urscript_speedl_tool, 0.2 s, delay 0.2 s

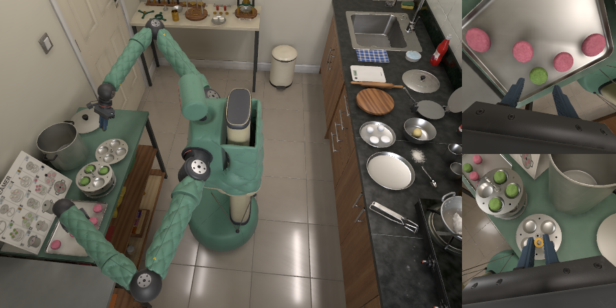R -738 1304 1179, -29 87 -41, -82 0 57, 18. L -738 1418 628, 0 100 0, 76 0 64, 58. Base. Camera 2274, -2 80 60, 100 2 0

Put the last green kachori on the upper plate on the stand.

speedl(in_tool([0.000, 0.000, 0.000, 0.00, 0.00, 0.00]), a=5) # right
rq_move(255) # right
speedl(in_tool([-0.001, 0.000, 0.029, 0.00, 0.00, 0.00]), a=5) # left
rq_move(121) # left
set_base([0.000, 0.000, 0.00])
